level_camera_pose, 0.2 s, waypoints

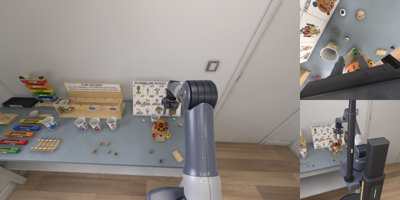R 125 607 555, -10 99 -14, 81 -1 -59, 40. Base. Camera 1528, 0 65 76, 100 0 0
R531652389490599486581499441040 B500500500

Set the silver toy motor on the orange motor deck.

R532663392488598485575499434040
